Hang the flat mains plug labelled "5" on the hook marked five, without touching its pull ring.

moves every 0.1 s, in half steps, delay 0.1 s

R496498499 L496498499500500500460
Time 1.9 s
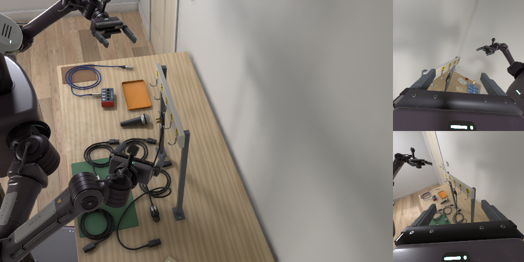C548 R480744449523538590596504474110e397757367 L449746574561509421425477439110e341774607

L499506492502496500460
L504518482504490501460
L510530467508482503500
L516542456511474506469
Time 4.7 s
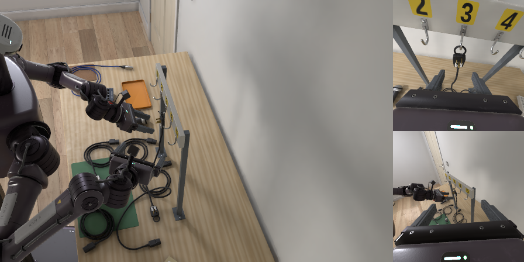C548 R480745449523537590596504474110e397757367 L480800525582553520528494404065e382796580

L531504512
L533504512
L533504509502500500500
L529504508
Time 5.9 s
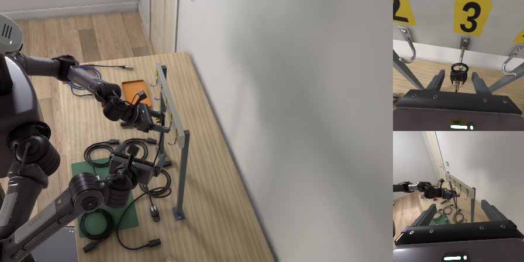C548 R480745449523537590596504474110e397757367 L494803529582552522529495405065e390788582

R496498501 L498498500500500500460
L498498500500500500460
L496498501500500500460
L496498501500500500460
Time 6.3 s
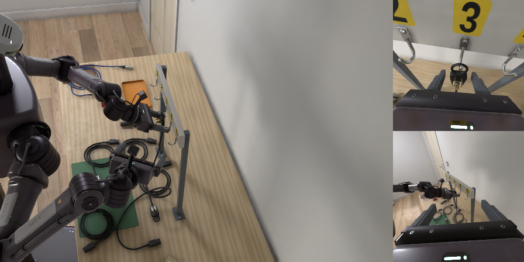C548 R480745449523538590596504474110e397757367 L494803529582553522529495405055e390788582

L496498501500500500460
L496500499500500500466
hold
hold
Le515476506
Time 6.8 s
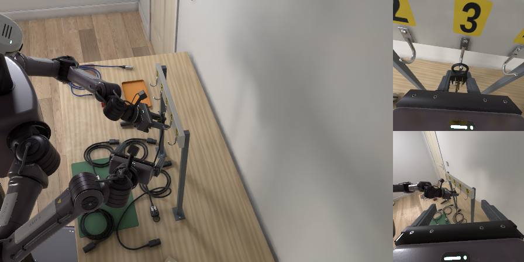C548 R480745449523538590596504474110e397757367 L494803529582553522529495405033e390788582

Le525460511
Le525458509
Le525458505
Le527452508
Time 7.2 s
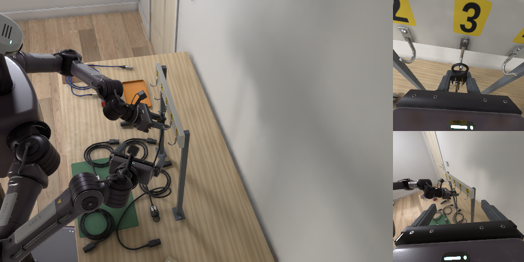C548 R480745449523537590596504474110e397757367 L494803529582552522529494405033e393781583

Le527446506
L498500500500500500500e526440503
Le526434501
Le527428498
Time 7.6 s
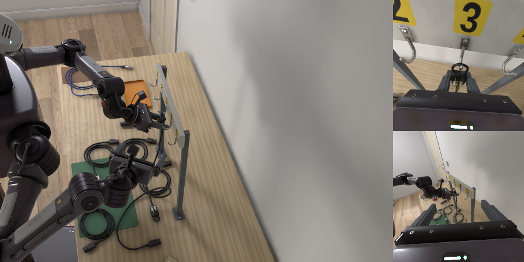C548 R480744449523538590596504474110e397757367 L494803529582552522529494405033e399770585

Le523428491
Le522424489
Le520422485
Le517420478
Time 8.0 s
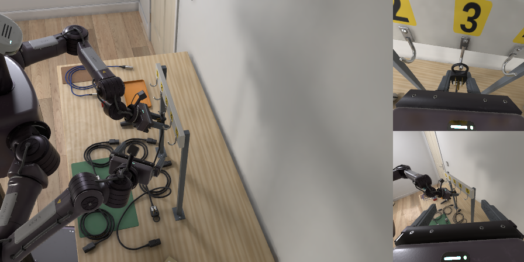C548 R480744449523538590596504474110e397757367 L494803529582552522529494405033e404753584

Le516418472
L496498501501502504500e507438479
L492494501503502508500e502470488
L490490501502502512500
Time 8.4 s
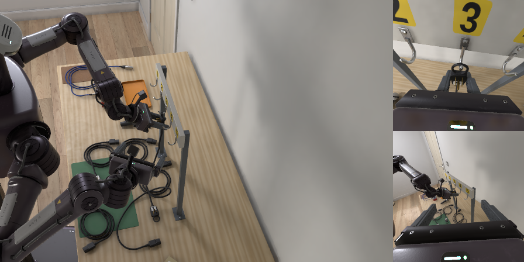C548 R480745449523537590596504474110e397757367 L493803529581554522529496404033e407737579

L488486500500502516500
L484484500500502516500
L480486497500500516500e501478490
L480488495498500514500e501478490
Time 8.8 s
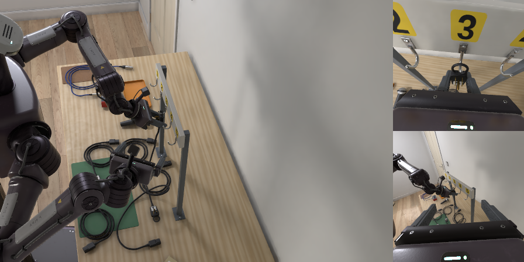C548 R480745449523538590596504474110e397757367 L491800529575563521528499404033e406734579

L482490496496500512500
L482490498496500512500
L478488497496500512500e499480494
L474488497497500508500e497474494
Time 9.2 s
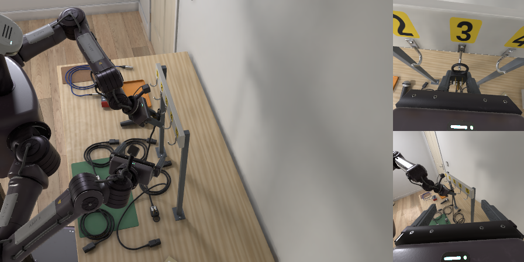C548 R480745449523537590596504474110e397757367 L488798528568571519528500404033e406731578

L473488494499500504500e497476494
L471488488e498470488
L467490477e501464478
L475492460500502500500e505456462
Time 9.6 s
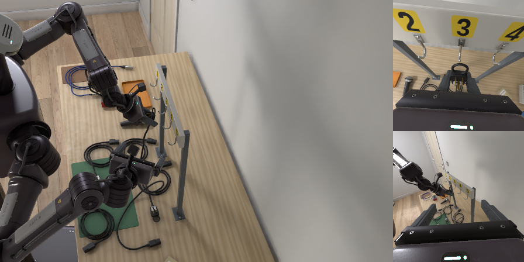C548 R480745449523538590596504474110e397757367 L482796526566573519528500404033e405725577

L487494444500506500500e513460445
L502496428500508500500e522482440
L511498419500510502500e528500439
L519498416500512500500
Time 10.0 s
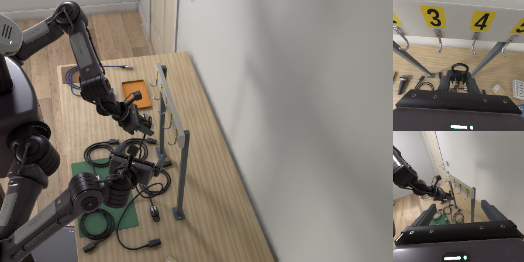C548 R480745449523537590596504474110e397757367 L481795512567573516523500403033e408717566

L523498418498512500500
L524498429498510500500
L526498441500508498500
L528500459e515520464
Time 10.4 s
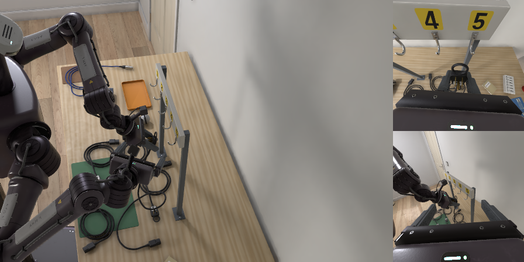C548 R480745449522538590596504474110e397757367 L487795495567573510515500401033e413719553

L527502477498502500500
L519500491
hold
hold
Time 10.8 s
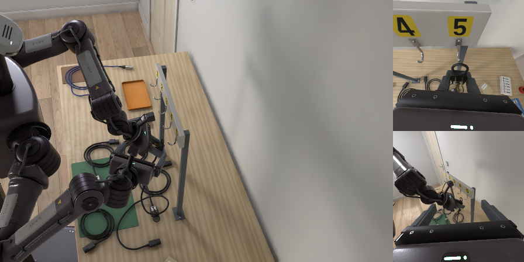C548 R480745449523538590596504474110e397757367 L493796490568573509514499401033e416722548

hold
hold
L496498499
hold
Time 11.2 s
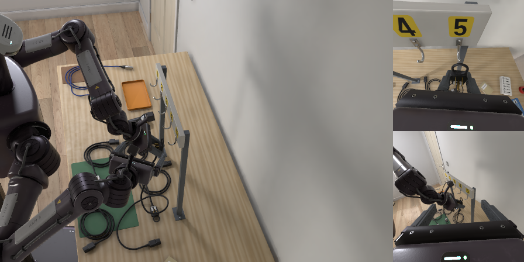C548 R480744449523538590596504474110e397757367 L493796490568573509514499401033e416722548

L494498499
hold
hold
hold
L503500504502500500500
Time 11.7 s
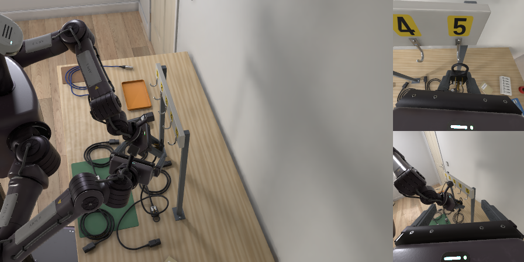C548 R480745449523538590596504474110e397757367 L492796490568573509514499401033e416722548

L513502508
L517504506502500500500
L515504506
L513504506501500496500
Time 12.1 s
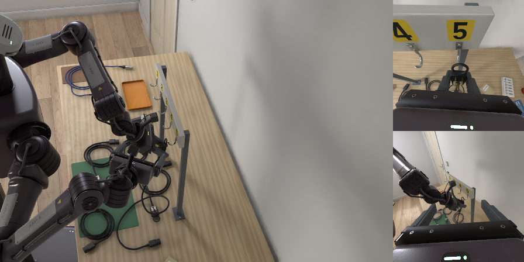C548 R480745449523538590596504474110e397757367 L496797491568573510514501401033e416723547

L511506506501500492500
L509506505501500490500
L510506503502500488500
L508504503502500488500
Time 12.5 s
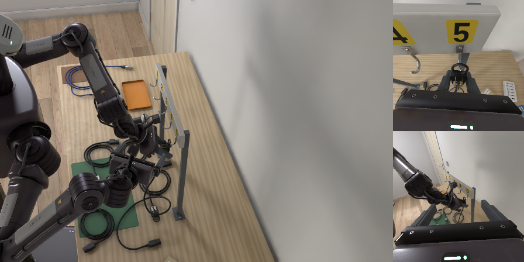C548 R480745449523538590596504474110e397757367 L499799492572569511514501401033e417724546

L508504503501500490500
L508506503502500488500
L508506503502500488500e506520501
L506506503500500488500e507526505
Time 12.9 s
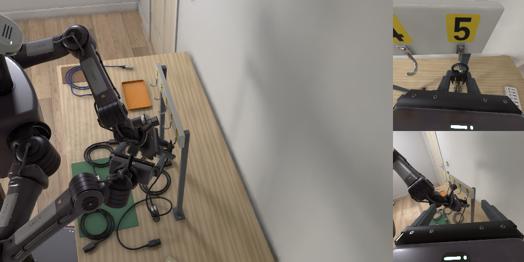C548 R480745449523538590596504474110e397757367 L502800492577562512514502401033e417725545

L503506504500500488500
L501504504501500490500e503520504
L502504502501500492500e506524503
L500502502501500494500e504514499
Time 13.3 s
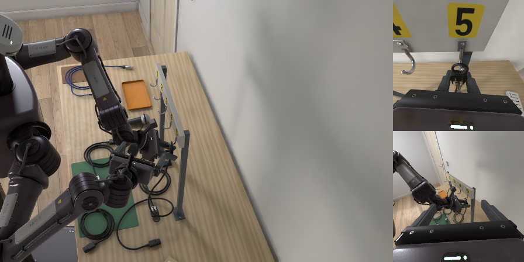C548 R480745449523538590596504474110e397757367 L503802493582556513514501401033e418730547

hold
hold
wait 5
L498498502500500500533
hold
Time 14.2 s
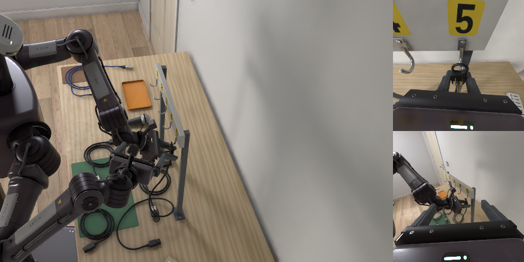C548 R480745449523538590596504474110e397757367 L504802493583554513514501401033e418731547

L496498501
hold
hold
hold
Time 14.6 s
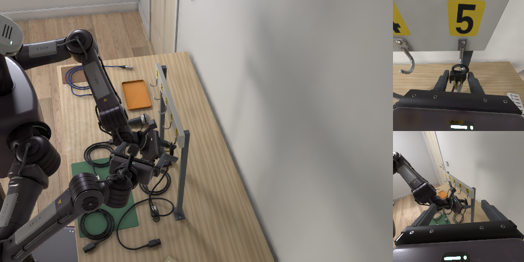C548 R480745449523538590596504474110e397757367 L504802493583555513514501401052e418731548

hold
hold
Le503520506
Le505550523
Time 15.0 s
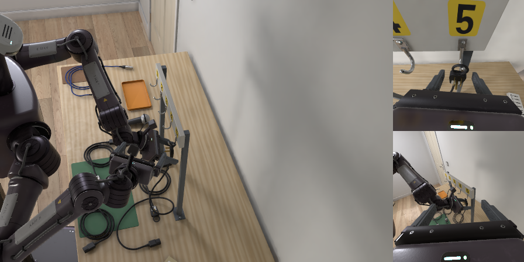C548 R480745449523538590596504474110e397757367 L504802493583555513514501401066e418731548

Le504570531
Le500576528
Le497574522
L496498499e494576517
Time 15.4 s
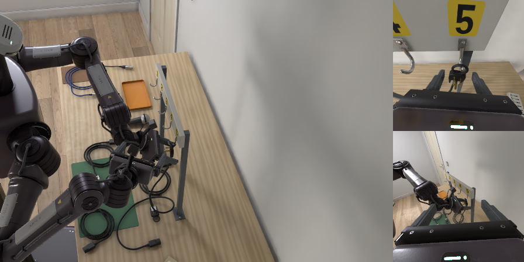C548 R480745449523538590596504474110e397757367 L504802493583555513514501401066e419745554

Le490576513
Le487572508
Le485568508
Le483560506
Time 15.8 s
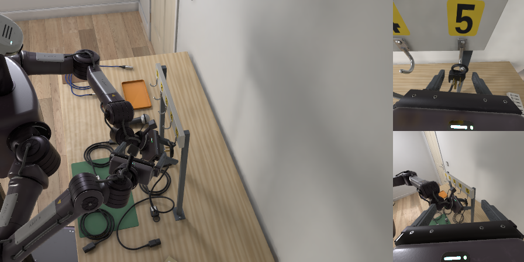C548 R480745449523537590596504474110e397757367 L504802493583555513514501401066e416762558

Le482556502
Le482550502
Le482544500
Le482540498
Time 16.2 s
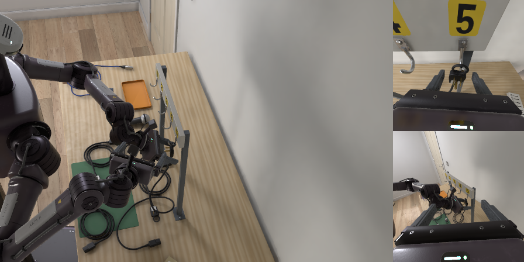C548 R480745449523538590596504474110e397757367 L504802493583555513515501401066e412775559

Le482536498
Le484532496
L482496498
L465494491
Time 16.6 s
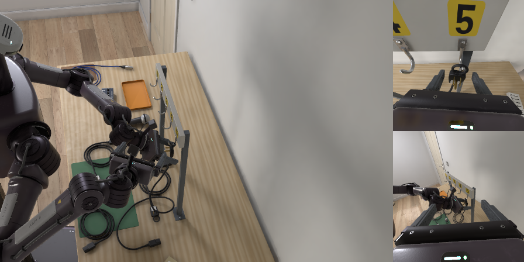C548 R480745449523538590596504474110e397757367 L504802493583555513515501401066e408784558

L448492485
L434492483
L424488480
L420488479
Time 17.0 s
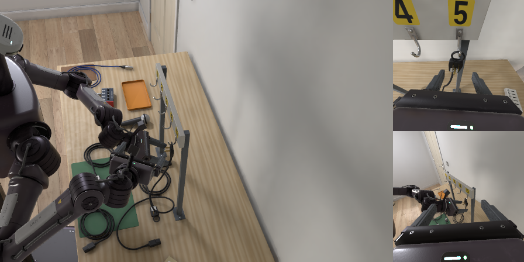C548 R480745449522538590596504474110e397757367 L493801490583555513514501401066e405788559

L420486479
L422486479
L436488481
L453490488e493510491
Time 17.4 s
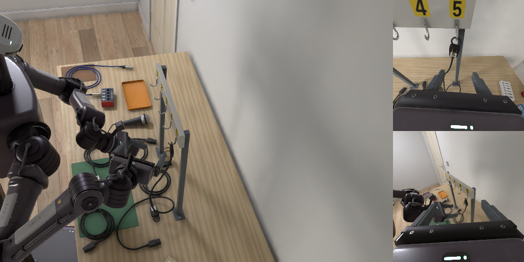C548 R480745449523537590596504474110e397757367 L476798486583555512514501401066e400795557

L473494492e498502498
L490498499
hold
hold
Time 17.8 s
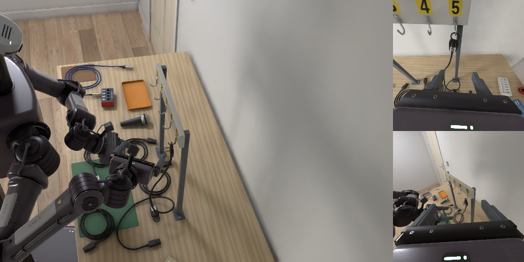C548 R480745449523538590596504474110e397757367 L470797484583555513514501401066e399797556

hold
hold
hold
hold
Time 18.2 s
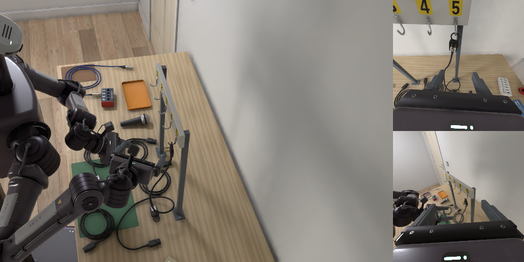C548 R480745449523538590596504474110e397757367 L470797484583555513514501401066e399797556

hold
hold
L496498501
hold
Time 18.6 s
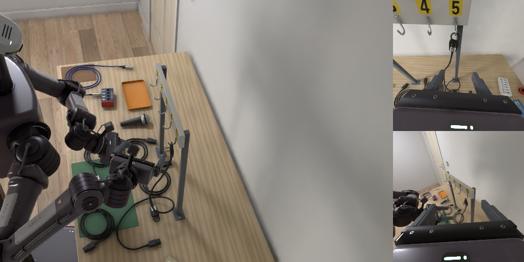C548 R480745449523538590596504474110e397757367 L470797484583555513514501401066e399797556

done
